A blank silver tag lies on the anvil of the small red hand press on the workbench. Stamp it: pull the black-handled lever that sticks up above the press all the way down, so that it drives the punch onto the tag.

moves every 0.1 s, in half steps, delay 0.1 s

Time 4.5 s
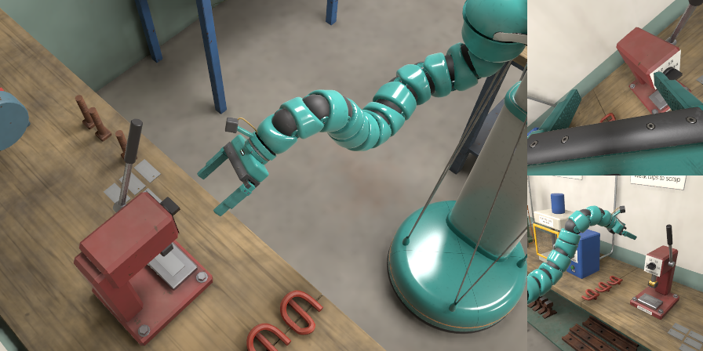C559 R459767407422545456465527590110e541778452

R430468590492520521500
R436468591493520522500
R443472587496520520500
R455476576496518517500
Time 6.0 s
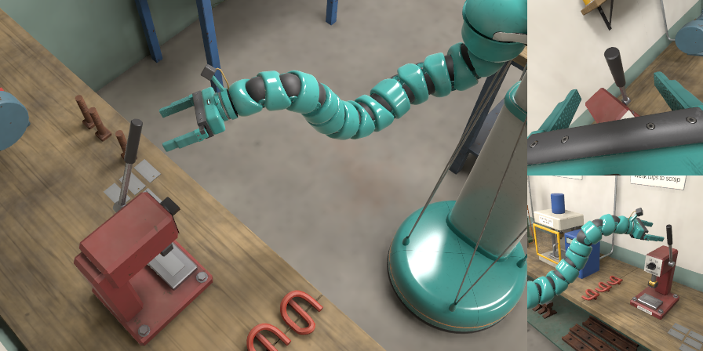C559 R435756439406522474481527594110e530784466

Re502496506
R504496502
hold
R499498498
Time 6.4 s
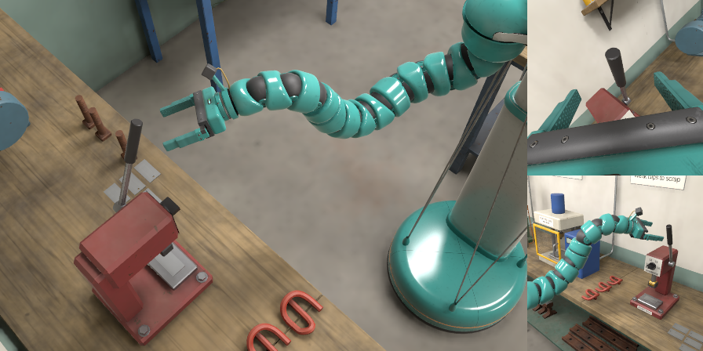C559 R436756439406522474481527594110e531784466

R469498492
R431500488
R414502490
R420498491498500501460
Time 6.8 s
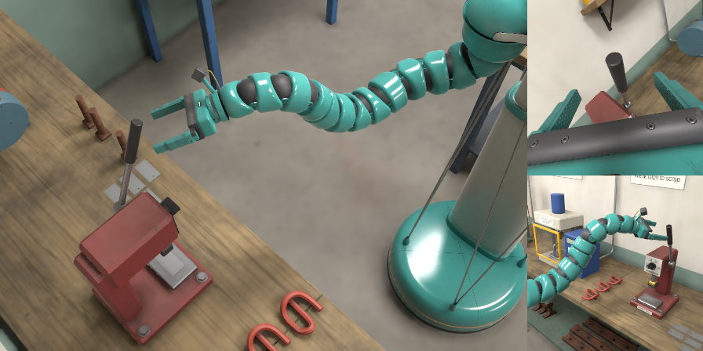C559 R428756437406523475481526595110e526780469

R442496492498500501460
R469496495498500501460
R487494498e489488496
R497496500
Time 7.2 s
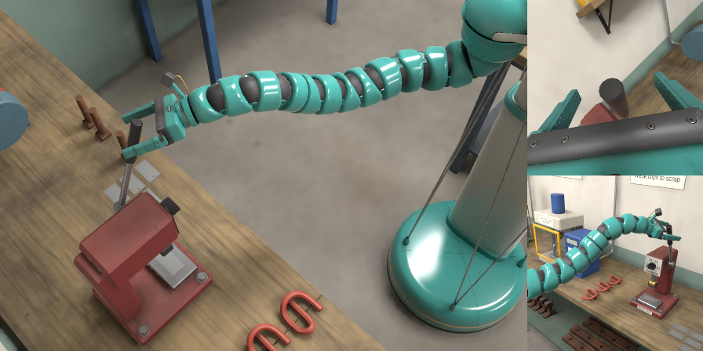C559 R414757435406522475481527594109e519770472

R501498502500500500460
R503498500500500500460
R503496500500500500460
R504496499500500500460
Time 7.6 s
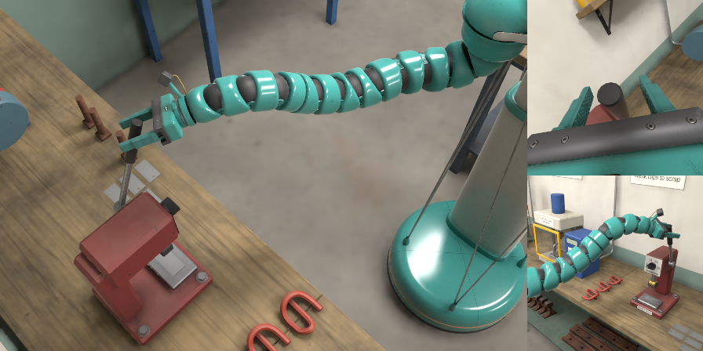C559 R413757436406522475481527594070e518770472

R506496500501500502460
R506498500501500502460
R503498500500500500470
hold
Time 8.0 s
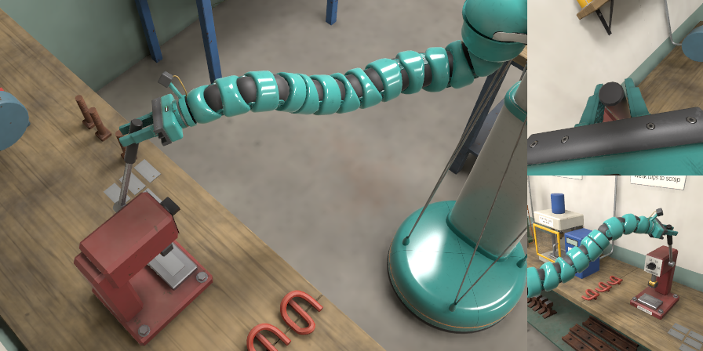C559 R413757435406522475481527594030e518770472

hold
hold
R515504511494498505500
R528512523488498511500
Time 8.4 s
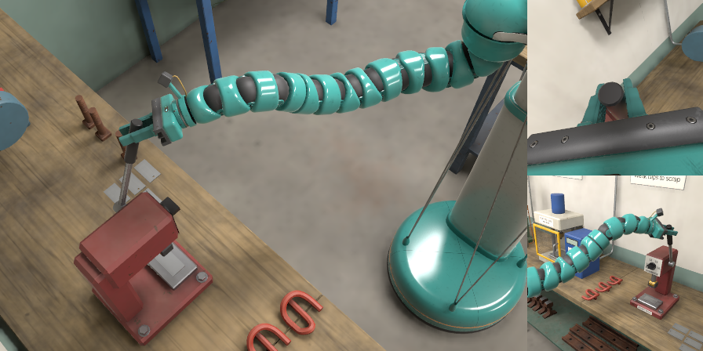C559 R413757435406522475481527594025e518770472

R538524534479500516500
R541532538475502517500e532608512
R544540541469504516500e540606510
R543546542467506513500
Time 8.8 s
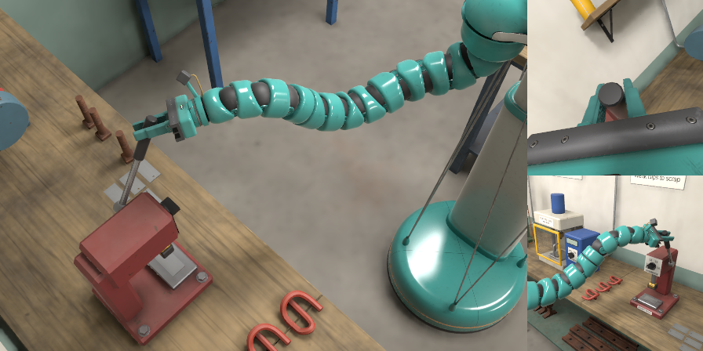C559 R420762442404508473478538590025e524791474

R540552539465508512500
R537558536464506513500
R533562532464504513500
R529566530464502513500
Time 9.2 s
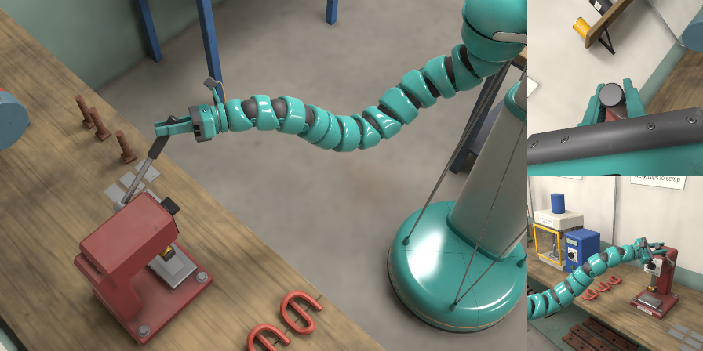C559 R428773451403491477476556579025e535813472

R525568526464502513500
R523574523461500510500
R517574517461498510500
R512576514462498512500
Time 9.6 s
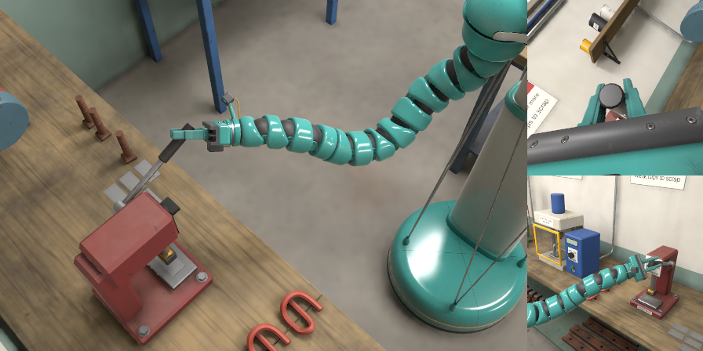C559 R434787457405475483470572562025e544831472

R508576509462496512500
R504580505462492512500
R500574500467494513500
R497566497471494512500
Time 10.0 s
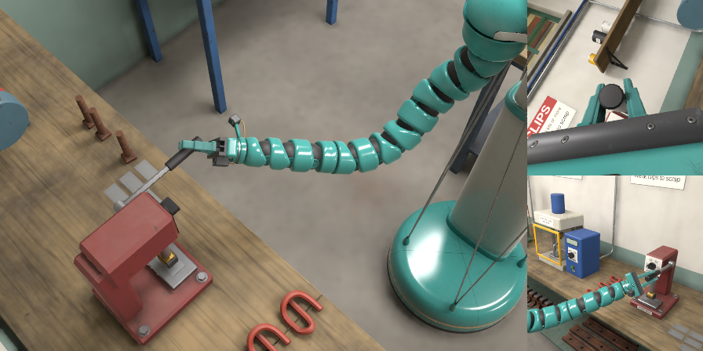C559 R437803460409461489460582541026e548844475

R496554495480496510500
R496544495490498506500
R493536495496500501500
R493544492
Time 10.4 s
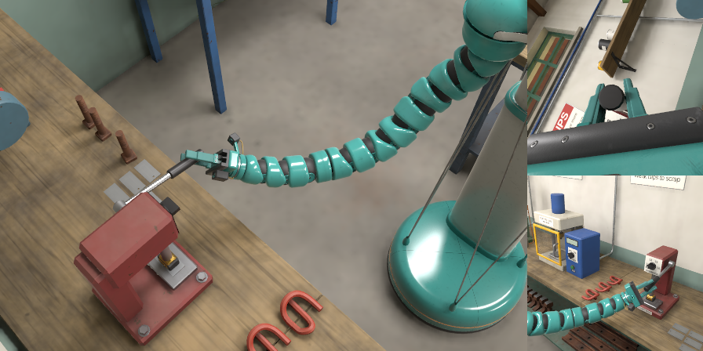C559 R436813459413451494452583528026e546849477

R493548492
hold
hold
R493506498500500500500
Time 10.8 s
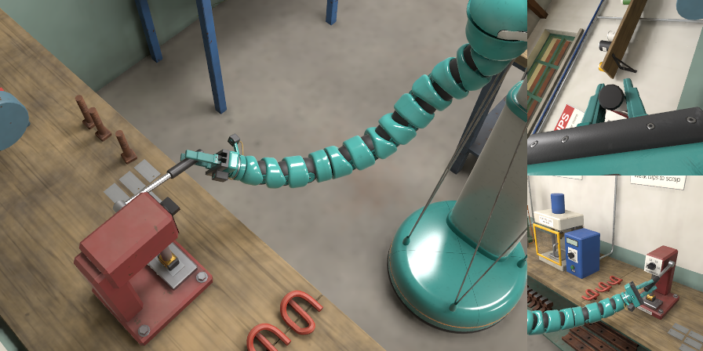C559 R436813460413451495451583527026e545849477

hold
hold
hold
hold
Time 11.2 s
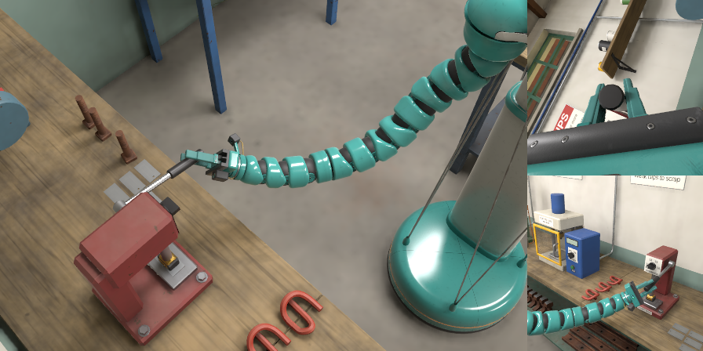C559 R436813460413451495452583527026e546849477

R495506497
R497504497
hold
R499502498
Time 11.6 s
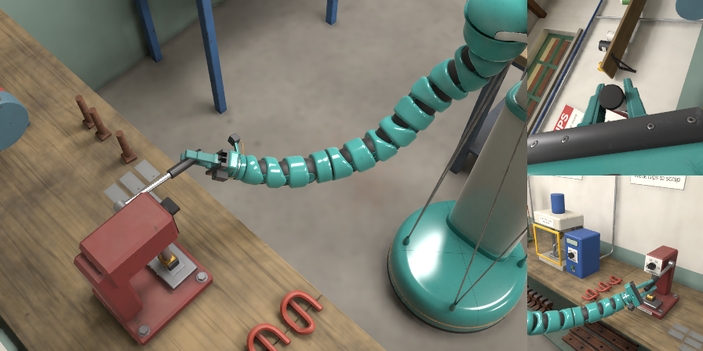C559 R436813460413451495452583527026e546849476

R502500499
hold
R503498497
R504498499
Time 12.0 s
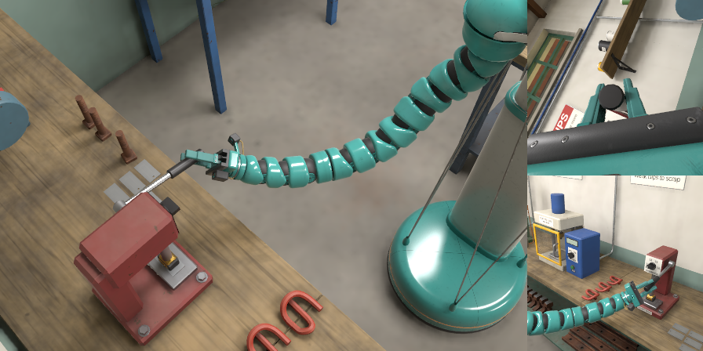C559 R436813460413451495452583527026e547849476

R503490497503498497500
R502474499511498491500
R499456498518500487500
R497442497525502486500
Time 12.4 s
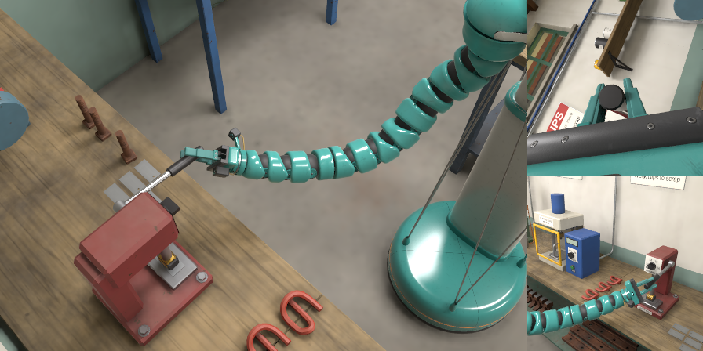C559 R437809460410457492457584532026e548848476

R496432495532504488500
R495430491533504489500
R491430487533502489500
R488430484533502489500
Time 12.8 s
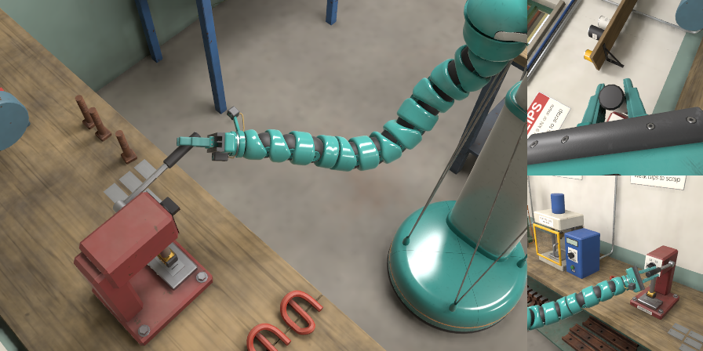C559 R436795459406470486467579552026e547838473

R484430479533500489500
R482432476533500489500
R479436473532498491500
R475438469533496489500
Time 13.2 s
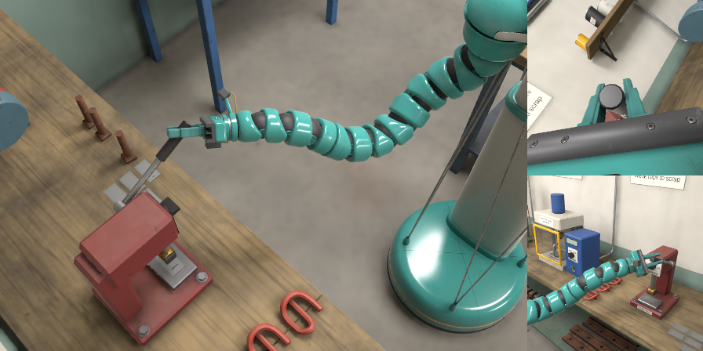C559 R432780455403485480475566571025e541823472

R471440464533494489500
R469442461533494489500
R467446460532492491500
R465450457532490491500
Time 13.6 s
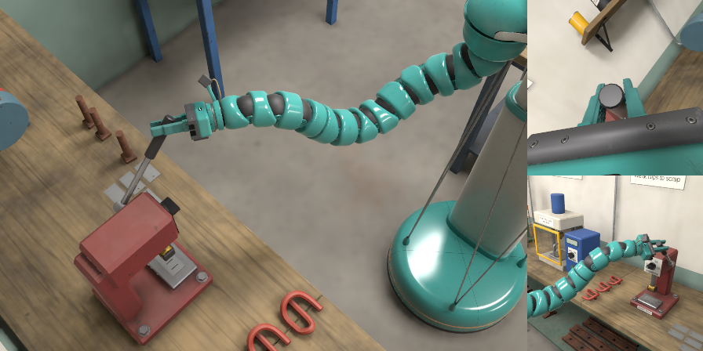C559 R425767447403501476480549585025e530804473

R466456455530490489500e454404508
R466462458526492490500e457406503
R473472463520494490534e473410500
R482480473515496492500
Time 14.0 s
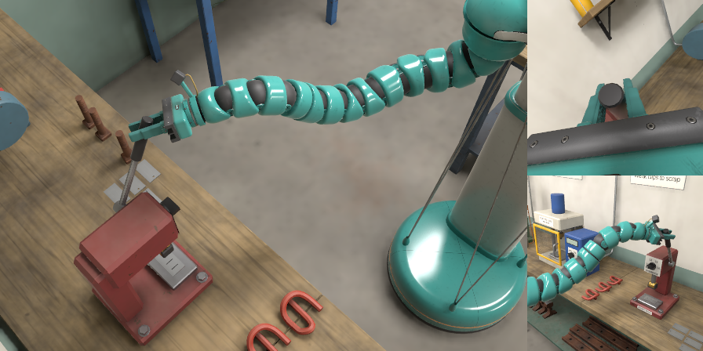C559 R416759439405517474481532593025e521781473

R490486485507496496500
R499492493
R503496500501498502500
R506496500
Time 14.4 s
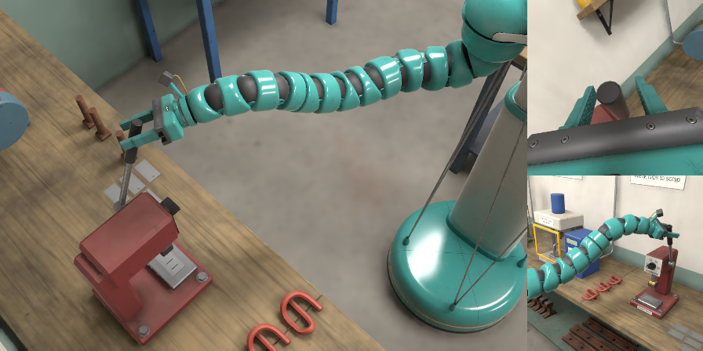C559 R413757436406521474480528594059e518770473

hold
hold
hold
R522494504498500501540
R546490510500500500540
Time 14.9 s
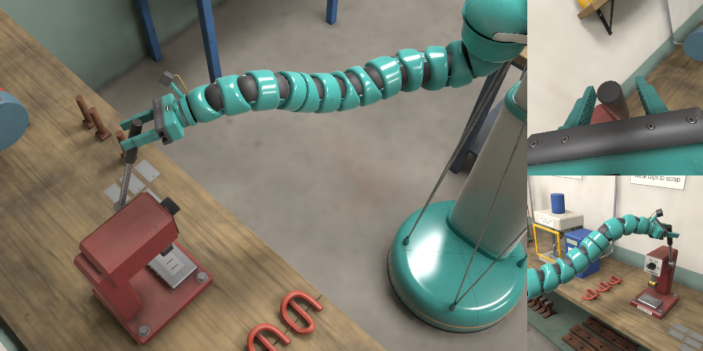C559 R414757436406521474480528594059e519770473

R570488516500500500540
R585484518501500502540
R589490520501500502540
R587494520500500500526
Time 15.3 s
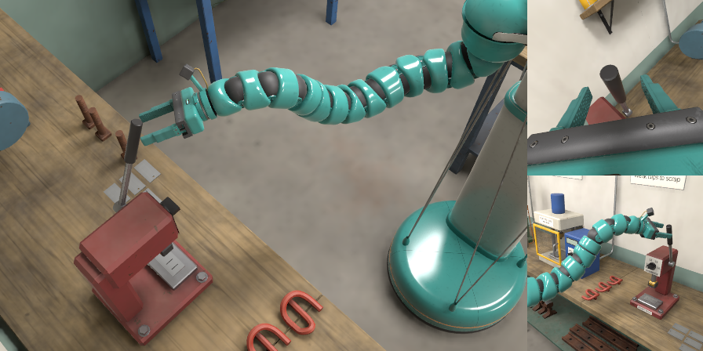C559 R427755439406521474480528594084e525780471

R574496518e547524475
R556502515e540518478
R534500508e521508487
hold
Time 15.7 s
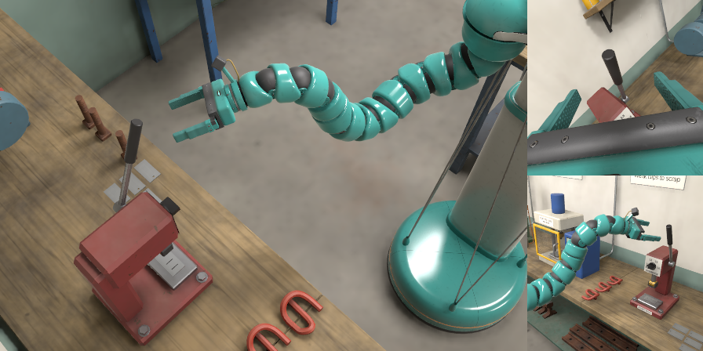C559 R442755444406520473479528594110e535786466

hold
hold
hold
hold
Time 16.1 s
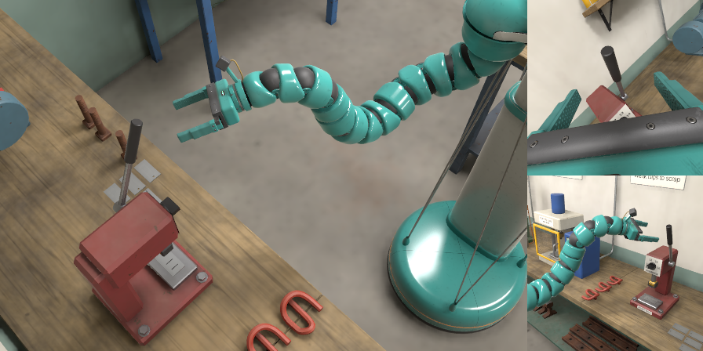C559 R443755444406521473480528594110e536786465

hold
hold
hold
hold
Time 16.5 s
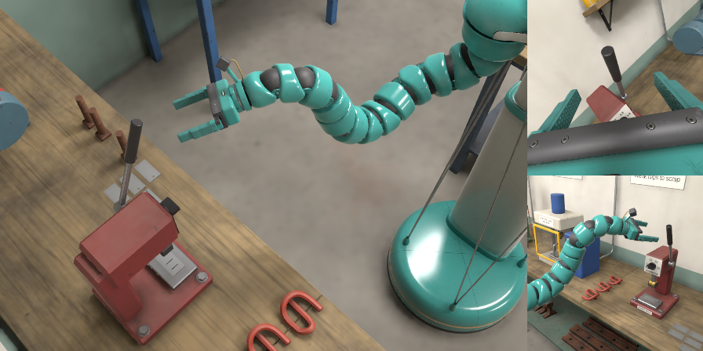C559 R443755444406521473480528594110e536786465

hold
hold
hold
hold
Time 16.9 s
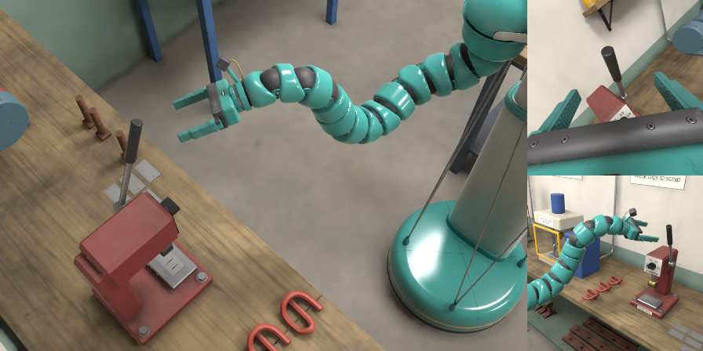C559 R443755444406521473480528594110e536786465

done
